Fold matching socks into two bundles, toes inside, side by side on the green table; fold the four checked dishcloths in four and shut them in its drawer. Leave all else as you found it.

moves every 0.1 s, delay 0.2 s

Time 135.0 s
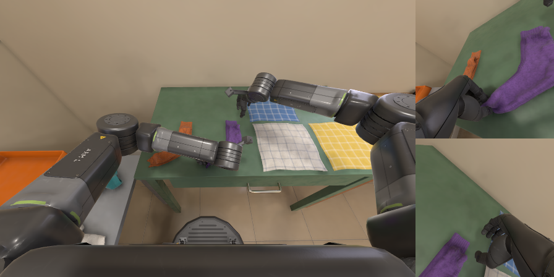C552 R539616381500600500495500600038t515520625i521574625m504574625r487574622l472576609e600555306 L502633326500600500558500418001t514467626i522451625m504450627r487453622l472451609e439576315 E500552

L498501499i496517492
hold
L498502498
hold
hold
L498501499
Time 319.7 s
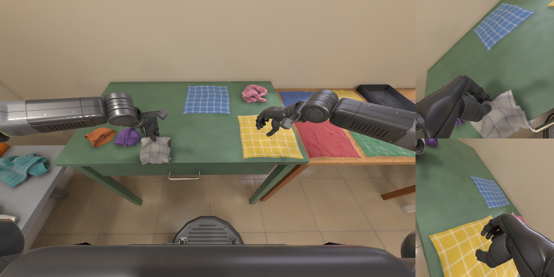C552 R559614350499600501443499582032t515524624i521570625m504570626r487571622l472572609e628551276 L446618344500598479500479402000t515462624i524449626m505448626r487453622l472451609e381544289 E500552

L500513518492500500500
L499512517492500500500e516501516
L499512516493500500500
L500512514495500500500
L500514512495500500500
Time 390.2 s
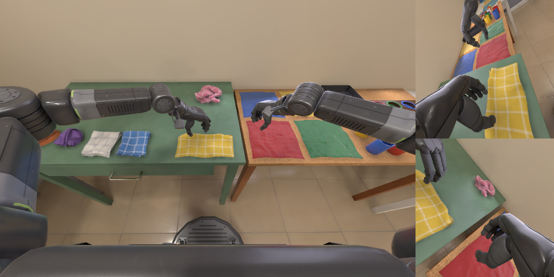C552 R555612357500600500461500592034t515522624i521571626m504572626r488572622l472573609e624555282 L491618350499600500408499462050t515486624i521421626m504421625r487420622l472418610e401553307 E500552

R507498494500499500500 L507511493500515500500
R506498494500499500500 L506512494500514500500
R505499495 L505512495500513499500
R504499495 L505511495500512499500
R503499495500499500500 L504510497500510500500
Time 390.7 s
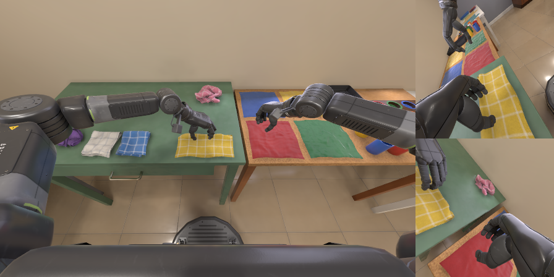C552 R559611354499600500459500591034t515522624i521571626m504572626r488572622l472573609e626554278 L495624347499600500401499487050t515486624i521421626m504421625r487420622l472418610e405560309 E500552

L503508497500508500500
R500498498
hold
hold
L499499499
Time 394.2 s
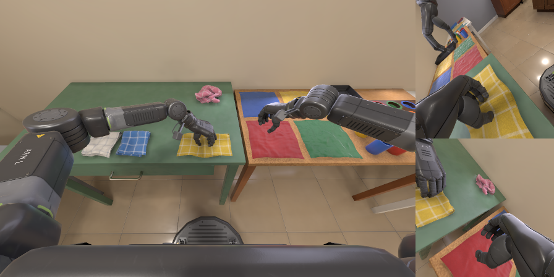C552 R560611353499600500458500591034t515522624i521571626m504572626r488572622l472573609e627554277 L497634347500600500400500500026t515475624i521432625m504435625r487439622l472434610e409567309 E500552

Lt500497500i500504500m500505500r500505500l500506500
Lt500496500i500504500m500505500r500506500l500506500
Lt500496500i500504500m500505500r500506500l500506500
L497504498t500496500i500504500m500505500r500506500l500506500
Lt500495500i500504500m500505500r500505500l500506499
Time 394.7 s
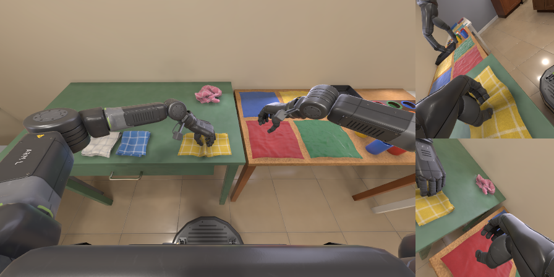C552 R560611353499600500458500591034t515522624i521571626m504572626r488572622l472573609e627554277 L497634347501600500400501500014t515469624i521438625m504442625r487447622l472444610e409567309 E500552

Lt500495500i500504500m500505500
Li500505500m500505500
Lt500498500i500505500m500501500
L497504499t500498499i500506500
L497503499i500506499
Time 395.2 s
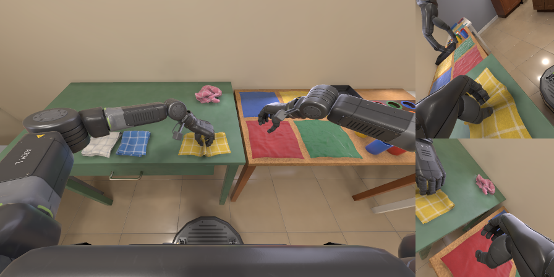C552 R560611353499600500458500591034t515522624i521571626m504572626r488572622l472573609e627554277 L497634347501600501400501500008t515468625i521443626m504446626r487453622l472451609e409567310 E500552

Li500507499
L498503498i500506499
Lt500498500
L498503498t501486496i499506497m500503498
Lt502475491i499511495m500506497
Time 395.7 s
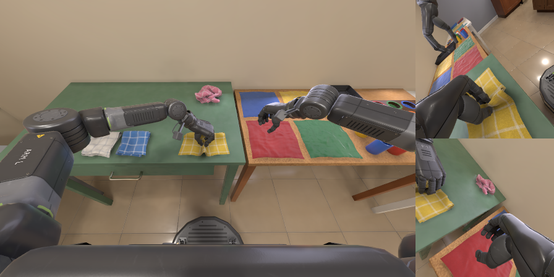C552 R560611353499600500458500591034t515522624i521571626m504572626r488572622l472573609e627554277 L497634347500600500400500500003t515467625i521450626m504447625r487453622l472451609e409567309 E500552

L498504498t503468486i498515492m501509496
L498503498i498516493
hold
hold
Li499517492
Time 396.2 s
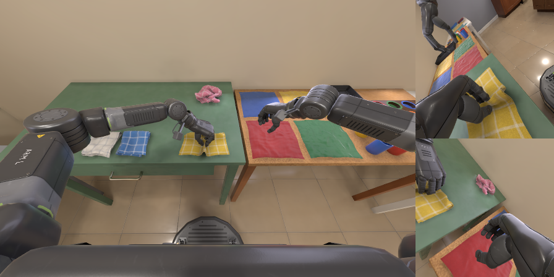C552 R560611353499600500458500591034t515522624i521571626m504572626r488572622l472573609e627554277 L497634347500600500400500500000t515464624i521449626m505448625r487453622l472451609e409567309 E500552

hold
hold
L498504498
hold
L498503497
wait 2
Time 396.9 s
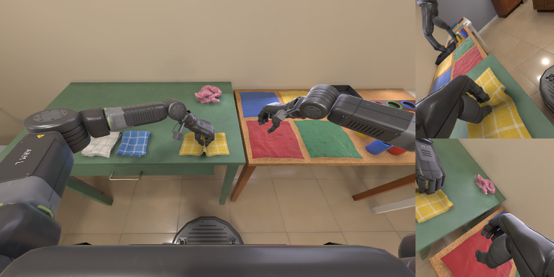C552 R560611353499600500458500591034t515522624i521571626m504572626r488572622l472573609e627554277 L497634347500600500400500500000t515464624i522449626m505448625r487453622l472451609e409567309 E500552

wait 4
L498504498
hold
L498503498
hold
hold
L498498497
L498492497
L498485498
L499480499500501500500
L499478498
L499477498
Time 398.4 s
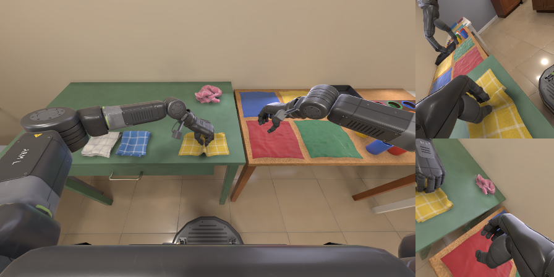C552 R560611353499600500458500591034t515522624i521571626m504572626r488572622l472573609e627554277 L496630347500600500400500500000t515464624i522449626m505448625r487453622l472451609e408565309 E500552

L498479499
L498480499
L499482499e499488501
L499484499
L499490499
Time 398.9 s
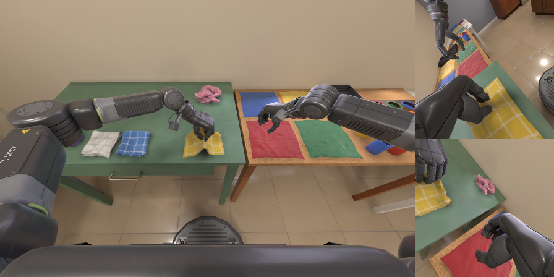C552 R560611353499600500458500591034t515522624i521571626m504572626r488572622l472573609e627554277 L496620346500600500400500501000t515464624i522449626m505448625r487453622l472451609e407560309 E500552

hold
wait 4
L498499499
hold
hold
hold
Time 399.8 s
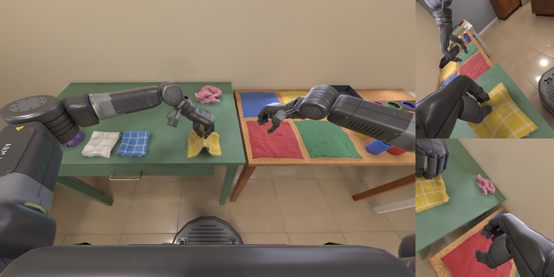C552 R560611353499600500458500591034t515522624i521571626m504572626r488572622l472573609e627554277 L496618346500600500400500501000t515464624i522449626m505448625r487453622l472451609e406559309 E500552

hold
L499489499500499500500
L499480499500498500500
L499473499500497500500
L498474499500497500500
L497476500500496500500
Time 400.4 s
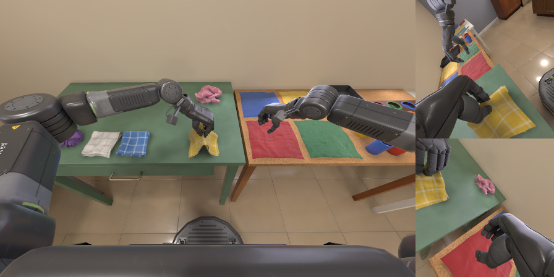C552 R560611353499600500458500591034t515522624i521571626m504572626r488572622l472573609e627554277 L496611346500600500400500498000t515464624i522449626m505448625r487453622l472451609e405556309 E500552

L497481499500495500500
L497487499500493500500
L495491498500492500500e494490497
L493494498500491500500e491490495
L490495497500489500500e490491494
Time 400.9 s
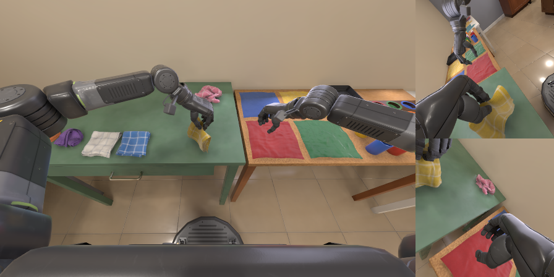C552 R560611353499600500458500591034t515522624i521571626m504572626r488572622l472573609e627554277 L495603346500600500401500490000t515464624i522449626m505448625r487453622l472451609e403550308 E500552

L488495496500488500500e486491491
L485495495500486500500
L484495495501485500500
L482497495500484500500
L481497494500483500500
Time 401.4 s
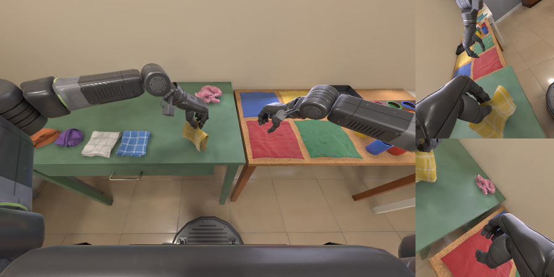C552 R560611353499600500458500591034t515522624i521571626m504572626r488572622l472573609e627554277 L488601345499600500406499466000t515464624i522449626m505448625r487453622l472451609e396546304 E500552

L480497494500482500500
L480497493500482500500
L480497493500482500500t504470487
L481498494500483500500
L482499494500483500500
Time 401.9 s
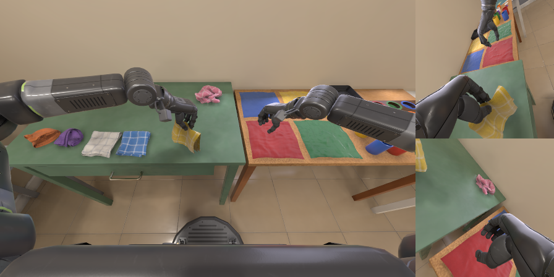C552 R560611353499600500458500591034t515522624i521571626m504572626r488572622l472573609e627554277 L480600343500600500419500441000t515464624i522449626m505448625r487453622l472451609e388543297 E500552

L482499493500483500500i497518492m500509496e489497489
L482499492500483500500e490496489
L481499492500482500500
L481500492500482500500t505470486
L481501491500482500500m500510495
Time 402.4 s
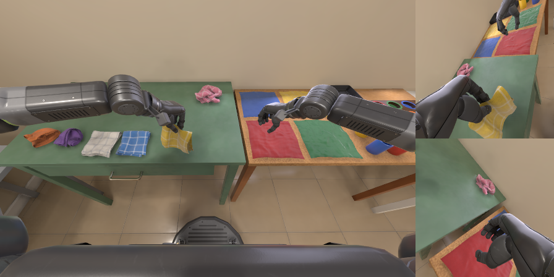C552 R560611353499600500458500591034t515522624i521571626m504572626r488572622l472573609e627554277 L471599340500600500440500420000t514463624i521448626m505448626r487453622l472451609e382542290 E500552

L482501491500482501500
L483500492500483501500
L483500493500483500500
L484501493500485500500
L485502494500486500500
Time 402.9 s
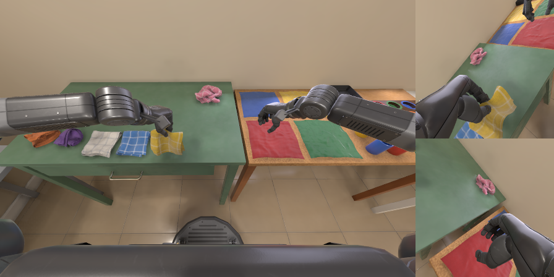C552 R560611353499600500458500591034t515522624i521571626m504572626r488572622l472573609e627554277 L461600336500600500468500405000t514463624i520448626m505448626r487453622l472451609e378544286 E500552

L487502495499488500500
L488501496499490500500
L490502497500491501500
L491503498500492501500
L493506499499494500500e499500499
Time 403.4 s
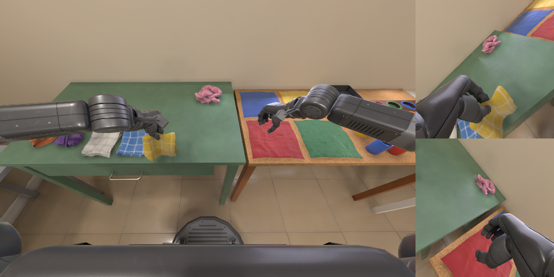C552 R560611353499600500458500591034t515522624i521571626m504572626r488572622l472573609e628554277 L455601333500600499489500401000t513463624i520448626m505448626r487453622l472451609e377545284 E500552

L494510500499496500500e499502499
L495515501498497500500e502504502
L496518501497498500500
L498512500498499500500
L499504499
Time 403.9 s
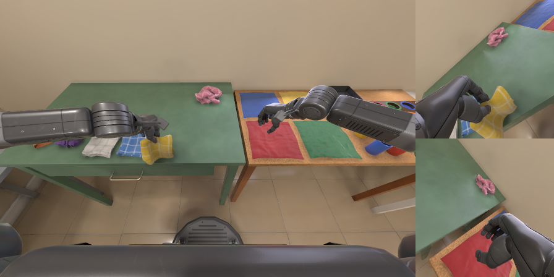C552 R560611353499600500458500591034t515522624i521571626m504572626r488572622l472573609e628555277 L451607334500600497498497400000t513463624i520448626m505448626r487453622l472451609e377547284 E500552

hold
hold
hold
hold
hold
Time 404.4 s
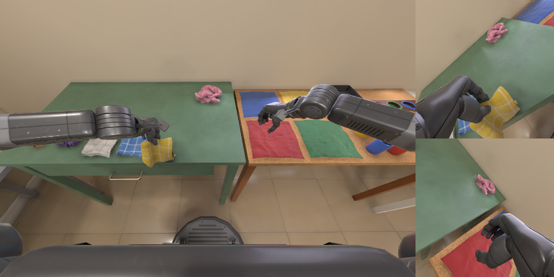C552 R560611353499600500458500591034t515522624i521571626m504572626r488572622l472573609e628554277 L451609333500600496499496400000t513463624i520448626m505448626r487453622l472451609e377547284 E500552

L500502504498499500500
L500506508496499500500
L500510512495500500500
L500511513495500500500
L500512514494500500500
L500512514493500500500
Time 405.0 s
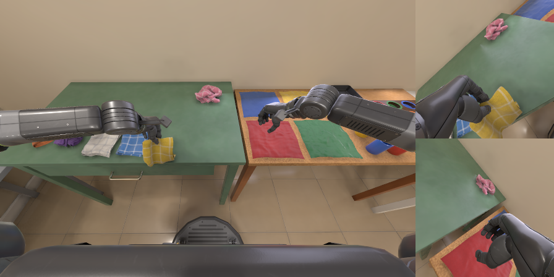C552 R560611353499600500458500591034t515522624i521571626m504572626r488572622l472573609e627554277 L451613338500599490499490401000t513463624i520448626m505448626r487453622l472451609e379548287 E500552

L500512515493500500500
L500512516493500500500
L500513518492500500500
L500513518492500500500e513501514
L500513518492500500500e515501515
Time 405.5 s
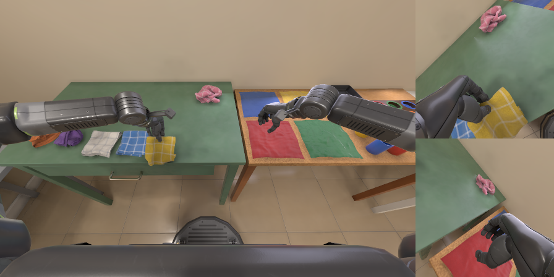C552 R560611353499600500458500591034t515522624i521571626m504572626r488572622l472573609e627554277 L451620345500597477499477403000t513463624i520449626m505448626r487453622l472451609e384550293 E500552

L500512517492500500500
L500513516493500500500
L499513515494499500500
L499513513495500500500
L500512511496500500500
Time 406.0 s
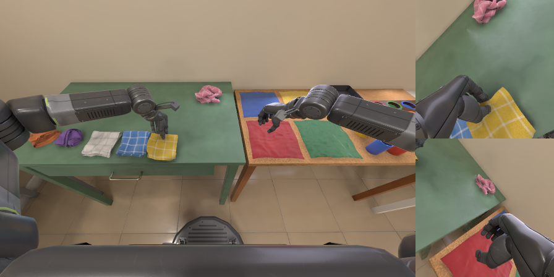C552 R560611353499600500458500591034t515522624i521571626m504572626r488572622l472573609e627554277 L451627354500593463500463407000t513463624i520449626m505448626r487453622l472451609e391552300 E500552

L500510510497500500500
L500509507497500500500
L499505504
hold
hold
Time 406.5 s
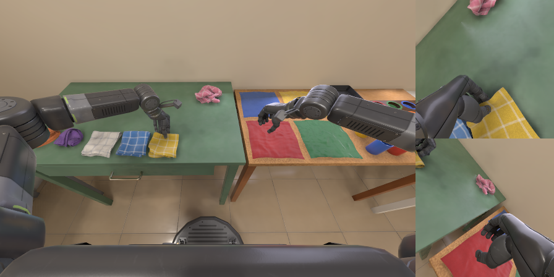C552 R560611353499600500458500591034t515522624i521571626m504572626r488572622l472573609e627554277 L451632358500591458499458409000t513463624i520449626m505448626r487453622l472451609e396555303 E500552

hold
L499499502t505473488i499516493m500508496r500498500l500499501
L499499504t503487495i500502498m499499498r500493500l499493501
L500499506t502504499i501490499m499490499r499481502l500484501
L500498507500500501500t502510500i500486499m500490499r500487500l501483500
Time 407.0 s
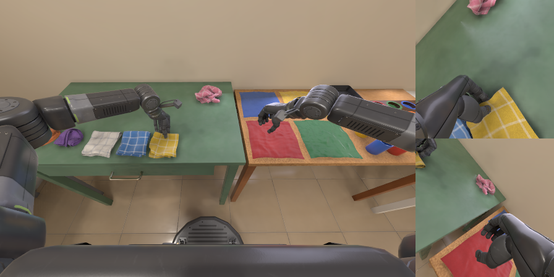C552 R560611353499600500458500591034t515522624i521571626m504572626r488572622l472573609e627554277 L451632360500591458499458409000t513462624i521448626m505447626r487450622l472449610e397555304 E500552

L500498508t501514501i500486499m500488500r501493499
L500498509t500508501i500493500m500494500r501495499
L499498510
L499497510
L500497510
